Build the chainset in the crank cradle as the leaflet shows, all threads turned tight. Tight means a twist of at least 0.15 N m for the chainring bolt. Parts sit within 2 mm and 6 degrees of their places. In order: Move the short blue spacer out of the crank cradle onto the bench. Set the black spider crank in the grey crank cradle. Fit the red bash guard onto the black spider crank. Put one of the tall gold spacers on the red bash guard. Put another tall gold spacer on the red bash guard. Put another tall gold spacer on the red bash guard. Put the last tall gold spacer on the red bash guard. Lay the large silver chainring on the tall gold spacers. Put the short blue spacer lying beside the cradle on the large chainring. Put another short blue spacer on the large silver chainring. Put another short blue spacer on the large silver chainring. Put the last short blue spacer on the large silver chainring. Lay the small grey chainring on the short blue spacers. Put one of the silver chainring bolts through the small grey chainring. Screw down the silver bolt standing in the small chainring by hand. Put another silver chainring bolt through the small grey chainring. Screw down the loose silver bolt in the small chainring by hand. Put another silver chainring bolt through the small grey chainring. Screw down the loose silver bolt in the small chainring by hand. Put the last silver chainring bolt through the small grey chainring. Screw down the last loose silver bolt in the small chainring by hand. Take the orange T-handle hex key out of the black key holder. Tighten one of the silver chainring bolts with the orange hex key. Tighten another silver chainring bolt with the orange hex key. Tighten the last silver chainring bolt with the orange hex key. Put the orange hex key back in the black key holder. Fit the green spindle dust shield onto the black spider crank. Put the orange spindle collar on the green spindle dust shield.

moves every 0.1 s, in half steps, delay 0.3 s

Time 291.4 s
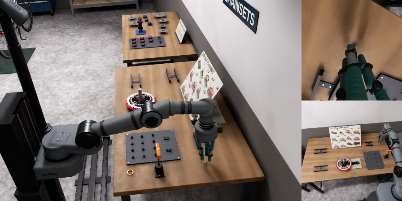C535 R550754494505600500470502405024e488684492

R501526507498494501500
R501530507
R501524504500498500500
R500520500
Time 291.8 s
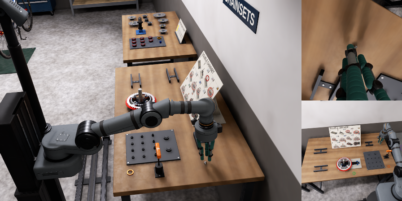C535 R550757495505600500472501404024e488685492

R502518499
hold
hold
R500500500
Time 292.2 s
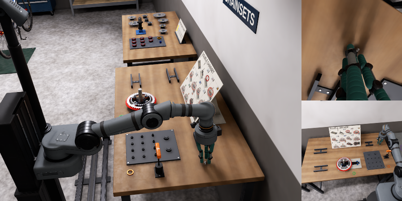C535 R551762496505600500473501404024e488687492

R500500500500500500489
hold
R500500500
hold
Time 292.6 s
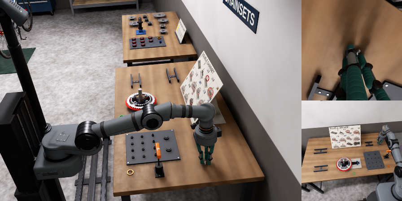C535 R551762496505600500473501404024e488687492

hold
hold
hold
hold
hold
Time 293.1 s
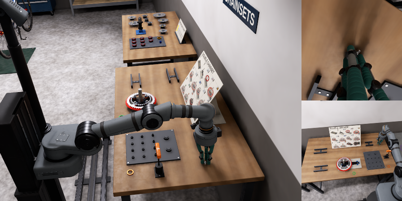C535 R551762496505600500473501404017e488687492

hold
R500500500500500500506
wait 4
R497482500
R492464499
R472462498
R449470496e460438471
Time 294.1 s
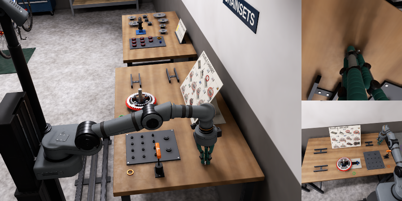C535 R550760496505600500473501404016e488686492

R445476494
R452482496
R469490500
hold
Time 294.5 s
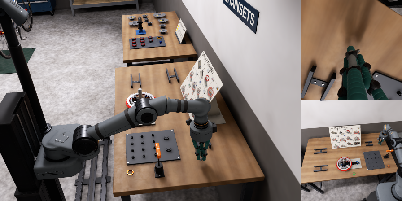C535 R542754495506600499473501404016e480674487

hold
hold
R500500500
hold
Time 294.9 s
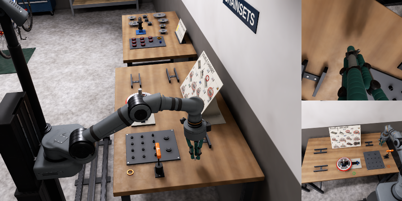C535 R538752495505600500473501404016e477671486

B500506500
B500518500
B499533500
B499546499
B500553499
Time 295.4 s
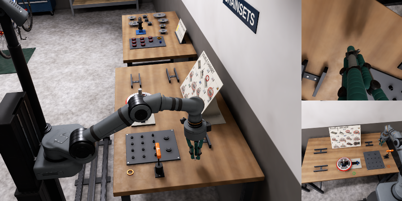C535 R538752496505600500473502404016e476671489

B500555499
B499552500
B499543500
B500529500
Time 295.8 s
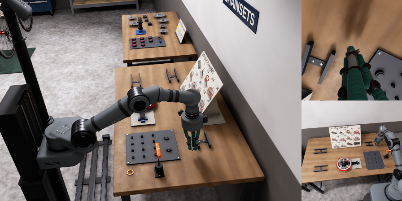C535 R537752517505600500473501404016e475671511

B500514499
hold
hold
hold
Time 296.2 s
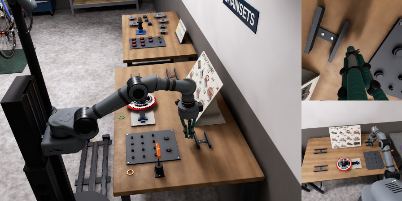C535 R535752534505600499472501404016e474671525

hold
hold
hold
hold
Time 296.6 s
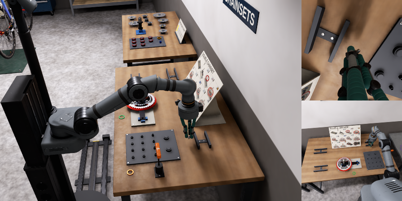C535 R535752533505600500472501404016e474671524

R485500510500490503500
R469500522502480506500
R446500536503466510500
R427500547505454515500
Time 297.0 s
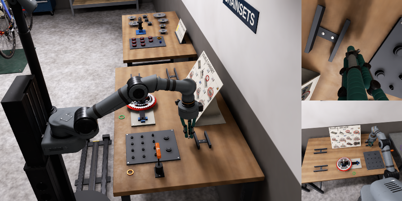C535 R534753534504600500475501403016e473670524

R413502559504444517500
R404502564504438520500
R403500565504436520500
R403500565505436522500
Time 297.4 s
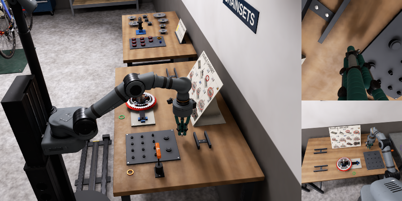C535 R522753542496600503502503400016e468665527

R400500565505436522500
R401500566508438522500
R403498565515438521500
R403498565521440521500e482498531
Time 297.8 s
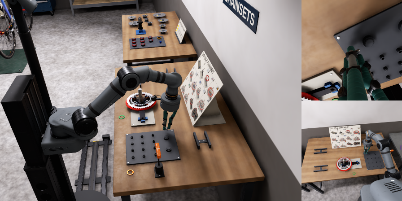C535 R498753558479598500553511416016e462661536

R403498565522442523500e482504531
R402498563522442523500
R403498565524442522500
R406498562523442520500
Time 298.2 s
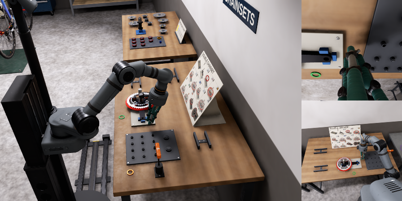C535 R476752572464593499581531450016e457659543

R418504555521450519500
R433512545519460516500
R458520528512476511500
R480524514507488505500
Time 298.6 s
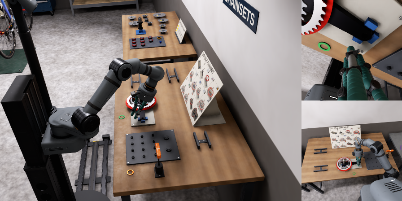C535 R456752585451587496587548494016e453660553

R495516504
hold
hold
R500500500
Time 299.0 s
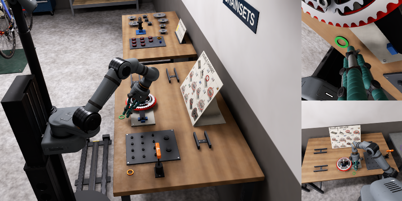C535 R450757589447585495584553508016e453663557

R500502500
R501510502
R505516503
R508516503
